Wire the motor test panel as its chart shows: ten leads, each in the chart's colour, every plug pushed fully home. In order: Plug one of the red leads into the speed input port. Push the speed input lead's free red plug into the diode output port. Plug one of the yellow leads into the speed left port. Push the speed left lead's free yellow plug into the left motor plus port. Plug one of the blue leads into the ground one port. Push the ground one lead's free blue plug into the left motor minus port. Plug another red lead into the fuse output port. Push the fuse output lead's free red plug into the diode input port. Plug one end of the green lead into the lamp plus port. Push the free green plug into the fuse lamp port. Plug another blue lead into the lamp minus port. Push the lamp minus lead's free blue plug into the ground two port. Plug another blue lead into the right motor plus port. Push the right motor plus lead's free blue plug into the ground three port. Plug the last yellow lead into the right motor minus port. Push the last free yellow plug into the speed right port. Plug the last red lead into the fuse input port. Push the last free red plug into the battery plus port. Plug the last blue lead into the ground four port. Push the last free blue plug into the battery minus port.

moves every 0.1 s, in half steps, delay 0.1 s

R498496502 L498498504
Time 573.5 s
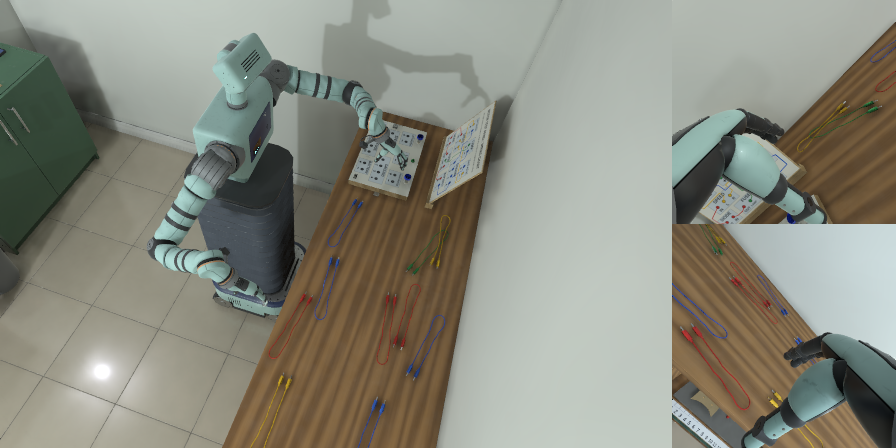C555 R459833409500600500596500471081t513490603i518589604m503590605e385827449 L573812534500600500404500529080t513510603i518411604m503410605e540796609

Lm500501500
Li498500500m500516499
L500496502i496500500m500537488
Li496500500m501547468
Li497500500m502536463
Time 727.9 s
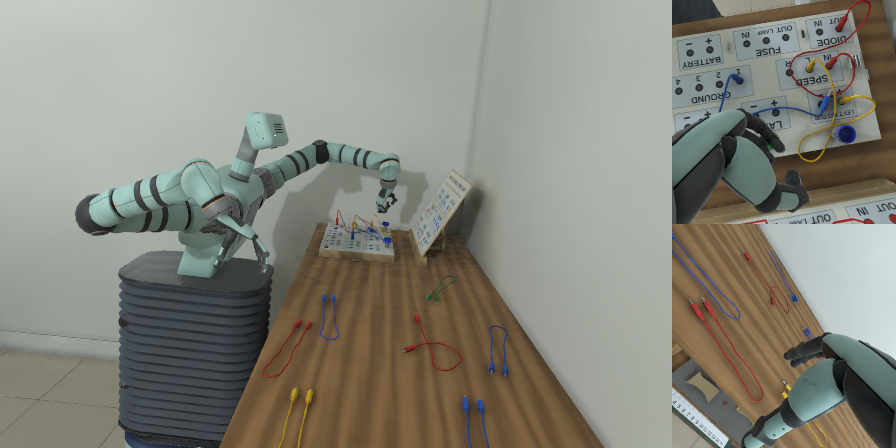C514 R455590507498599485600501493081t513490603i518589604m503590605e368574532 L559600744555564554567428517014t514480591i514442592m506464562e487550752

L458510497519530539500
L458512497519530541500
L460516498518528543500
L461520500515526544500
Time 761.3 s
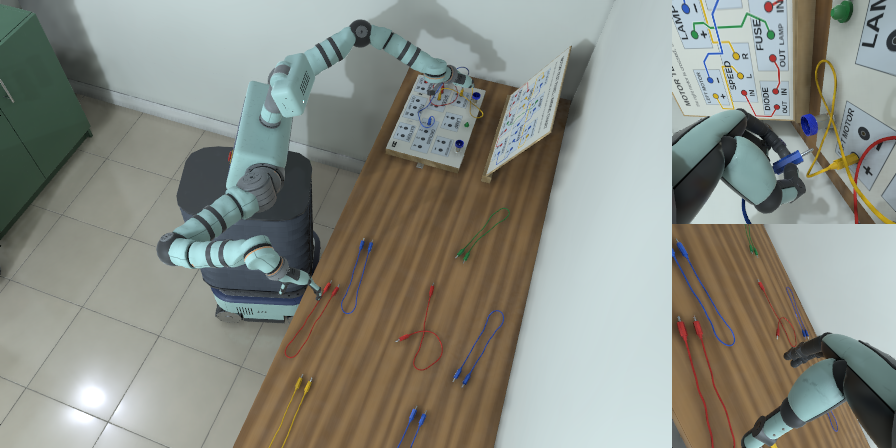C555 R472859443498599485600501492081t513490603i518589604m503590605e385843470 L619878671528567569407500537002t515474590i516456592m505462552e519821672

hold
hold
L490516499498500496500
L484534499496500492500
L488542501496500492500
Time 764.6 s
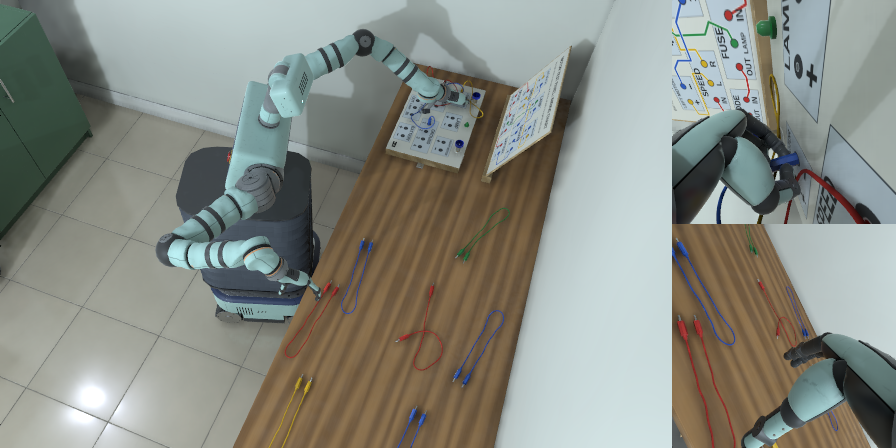C555 R472859443498599486600501492081t513490603i518589604m503590605e386843470 L617897670531567568407506537001t512472589i515454593m505462553e522831672

L496508504
hold
hold
L496506504t503489495i503514492
L496502502t499500500i500501500
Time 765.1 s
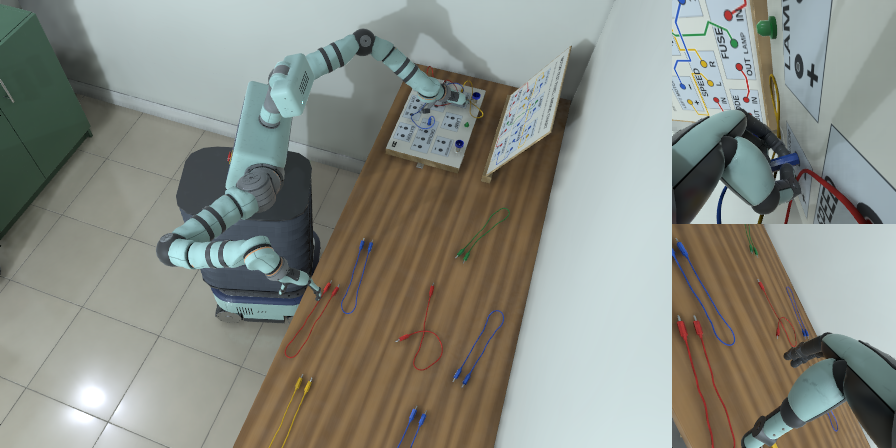C555 R472859443498599485600501492081t513490603i518589604m503590605e386843470 L617897670531567568407506537001t512472589i515454593m505462553e522831672

Lt500501500i500499500
Lt500502500i500499500
Lt501502499i500499499
L496496502t500503500i500498499
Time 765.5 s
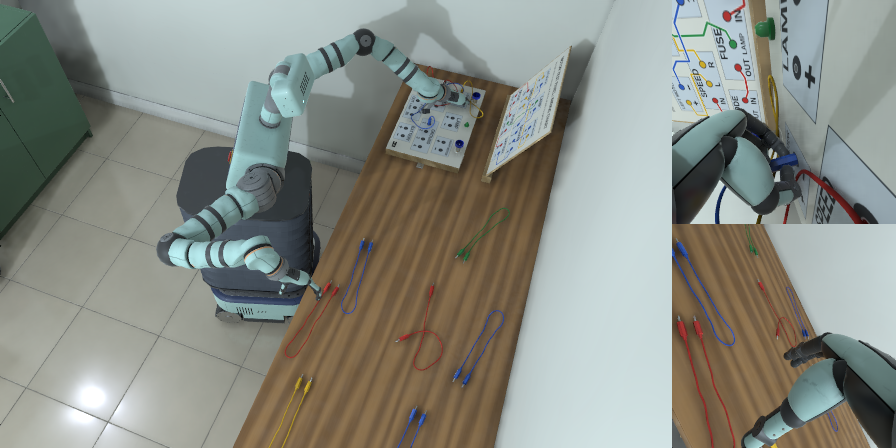C555 R472859443498599485600501492081t513490603i518589604m503590605e385843470 L617898670531567568407505537004t512473590i515452594m505462553e522831672

L490480493t501508501i499490498m500501504
L483462481i499488498m500500505
L472444462498494502500t502503501i499492499m500500505
L463434448494486504500i500498499m500500505
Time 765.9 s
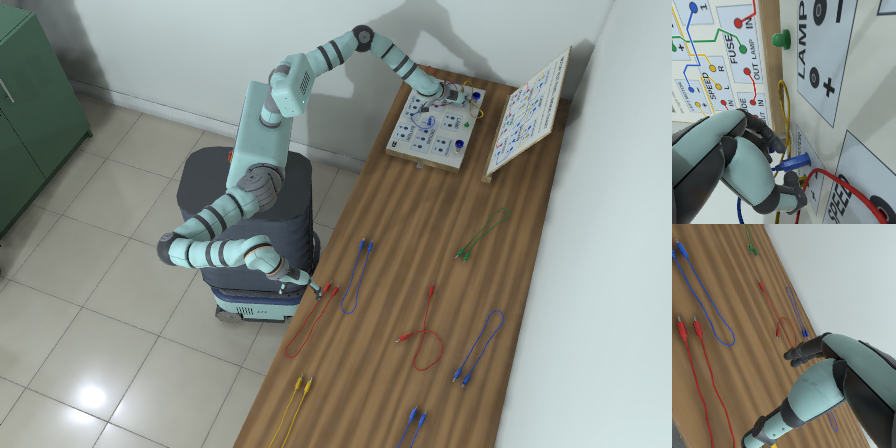C555 R472859443498599485600501492081t513490603i518589604m503590605e385843470 L614892666530567568407505536016t513481590i514442592m505462556e521827673

L457440444490472505500t501498500i500501500m500501504
L457448446484456507500i500502500m500501504
L459456450482450507500
L457462452482450505500
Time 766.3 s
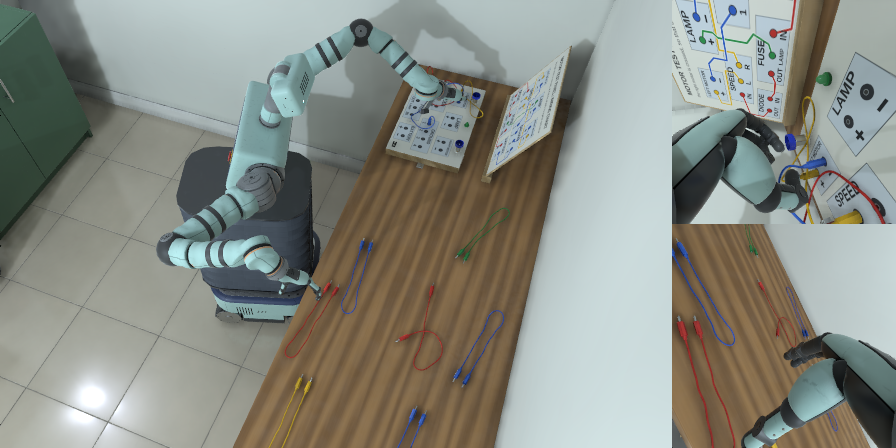C555 R472859443498599485600501492081t513490603i518589604m503590605e385843470 L605880654511574566401504512014t514479590i514442591m505463562e520817666

L455468451480450503500
L454472453480450501500
L454474457480450497500
L454478457480450495500
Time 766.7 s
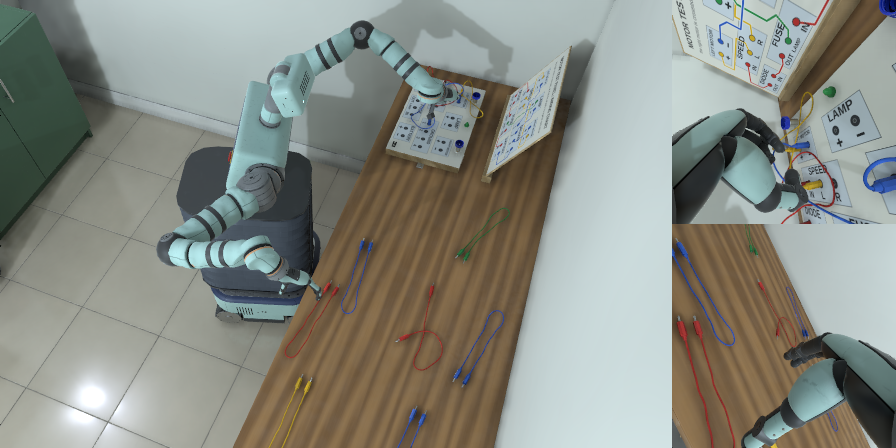C555 R472859443498599485600501492081t513490603i518589604m503590605e385843470 L594874643488584553403503474013t514479590i514442591m505463562e520811657

L452482457482452495500
L452482459482452493500
L454484461482450491500
L454486461483450489500
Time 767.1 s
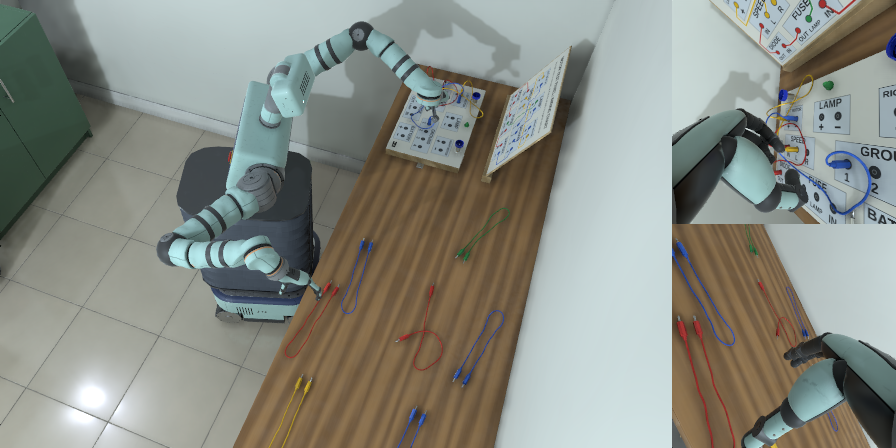C555 R472859443498599485600501492081t513490603i518589604m503590605e385843470 L584871633477591534420502441013t514479590i514442591m505463562e519808650

L452490461485450489500
L452492463487450487500
L452492463489452485500
L454494465491454485500
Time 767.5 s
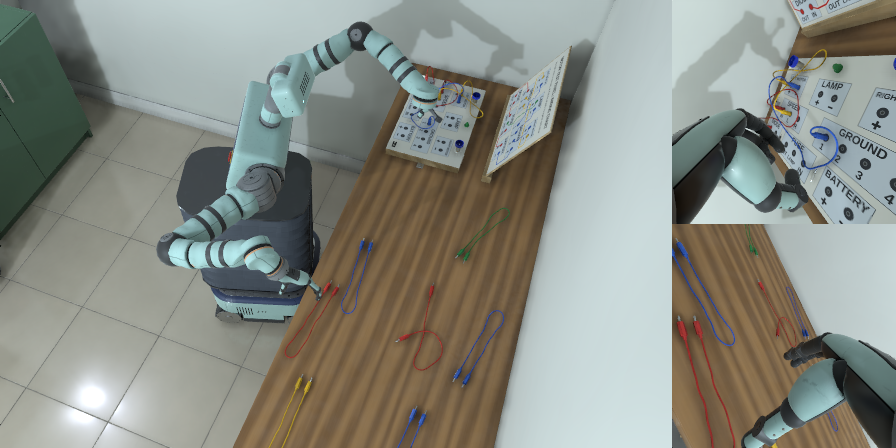C555 R472859443498599485600501492081t513490603i518589604m503590605e385843470 L574869624477596515447501415013t514479590i514442591m505463562e518805647

L463496474493464488500
L475496483494474492500
L486498491498486496500
hold
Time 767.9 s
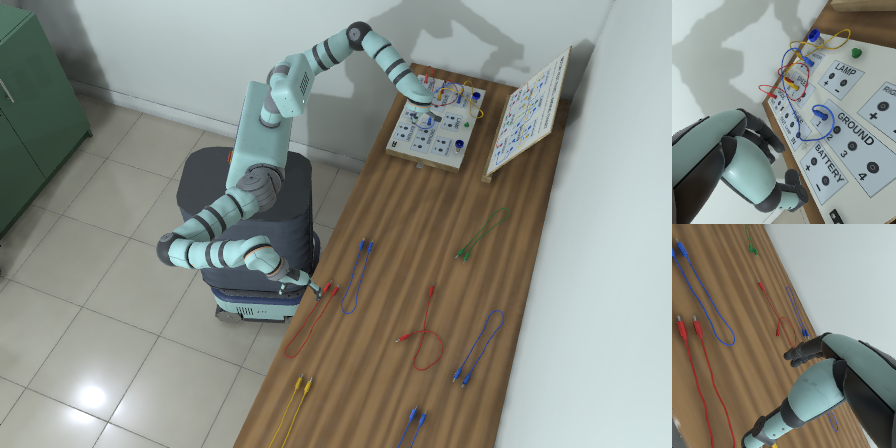C555 R472859443498599485600501492081t513490603i518589604m503590605e385843470 L567869618483598505469500405013t514479590i514442591m505463562e517804645

hold
hold
B500497497
B501490488
B503480475
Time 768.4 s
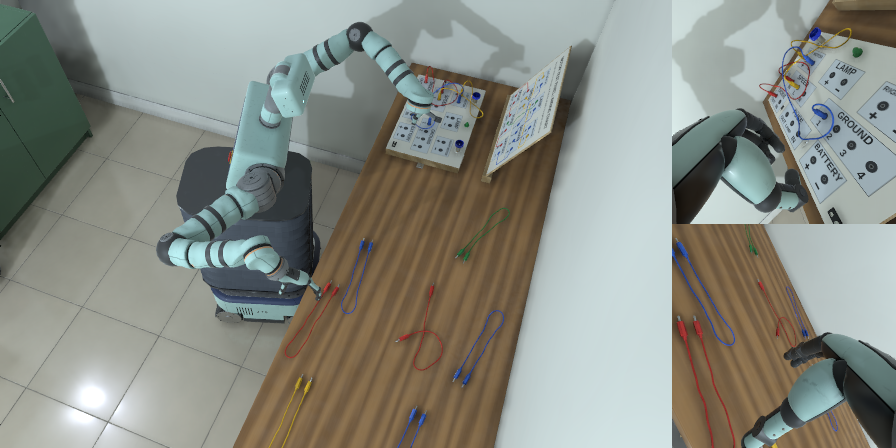C555 R471859443498599485600501492081t513490603i518589604m503590605e385843469 L567869617483598506469500405013t514479590i514442591m505463562e518804644

B503469462
B504459451
L494494492 B504452441
B504447434
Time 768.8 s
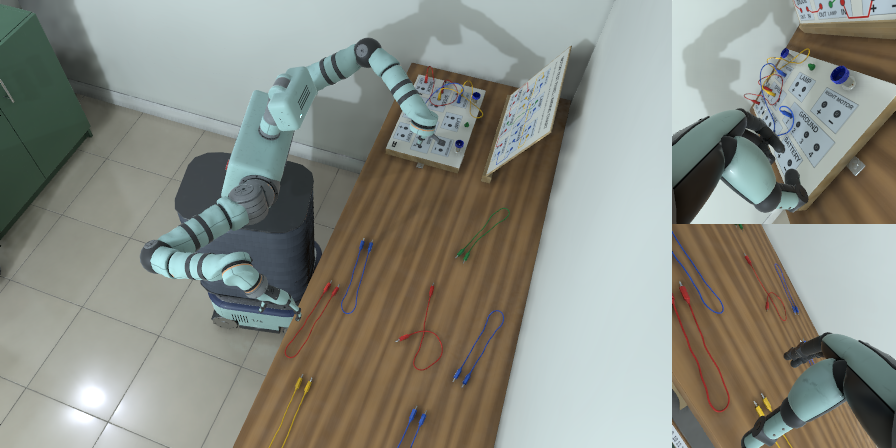C555 R456859425496599485598501480081t513490603i518589604m503590605e373843461 L570869587484598507459500409013t514479590i514442591m505463562e524804619

B504443430
B504442428
B504442428
B505445432
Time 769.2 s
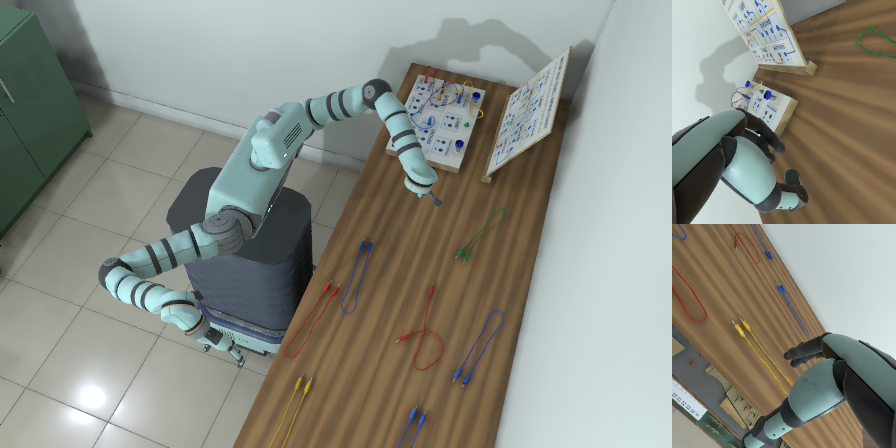C555 R420859396493599487592501460081t513490603i518589604m503590605e346843449 L566869530486598511440500420013t514479590i514442591m505463562e528803572

B504450439
B504457446
B503465457
B502475469
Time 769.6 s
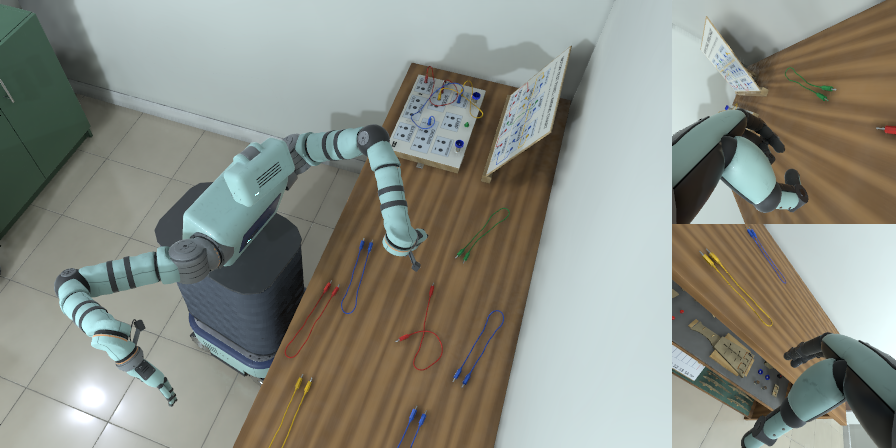C555 R382859376491599489582501443081t513490603i518589604m503590605e321843444 L552869480489598514426501433013t514479590i514442591m505463562e523804529

B502486482
hold
hold
hold
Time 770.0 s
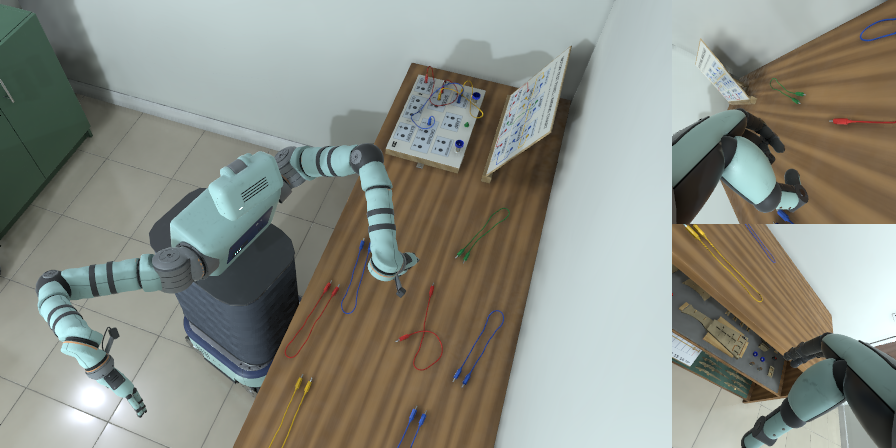C555 R369859372490599489578501438081t513490603i518589604m503590605e313842443 L545869465490598514422501438013t514479590i514442591m505463562e520804516

hold
hold
hold
hold
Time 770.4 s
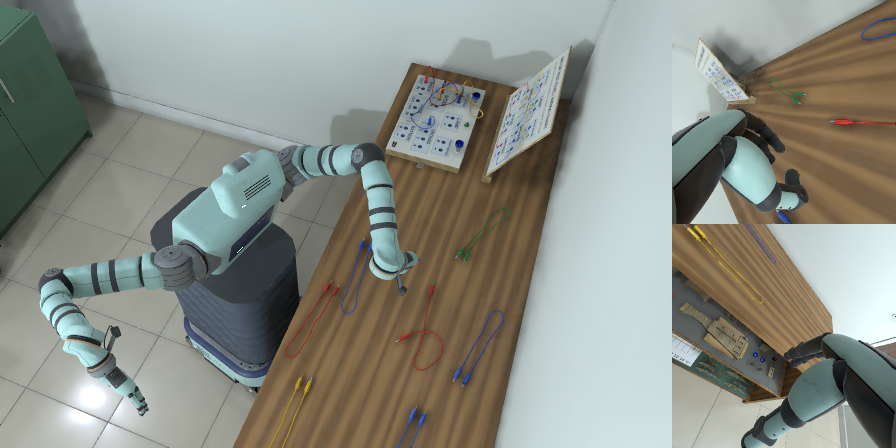C555 R370859372490599489579501438081t513490603i518589604m503590605e313843443 L546869465489598514422501437013t514479590i514442591m505463562e519804515

hold
L488498503496490498500
L472498500492478494500
L456498498491466489500
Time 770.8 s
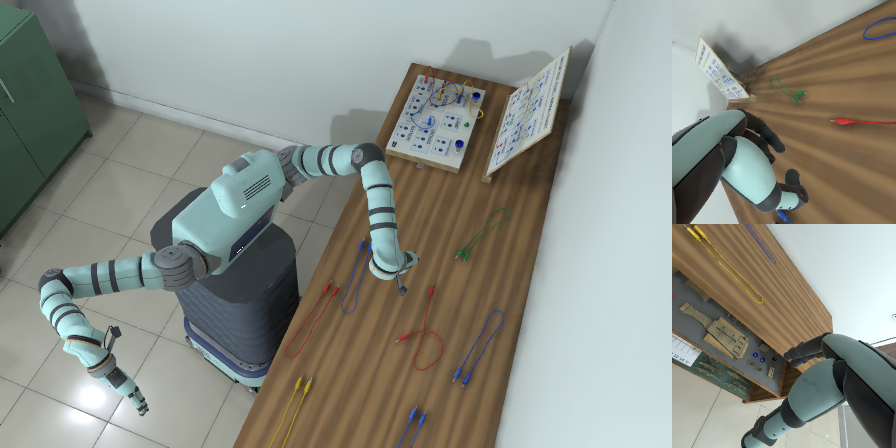C555 R370859373490599489579501438081t513490603i518589604m503590605e313843443 L545869465490599513424500435013t514479590i514442591m505463562e519804515

L444498497489456487500
L442500499489452485500
L442504499491452483500
L442506499491452483500
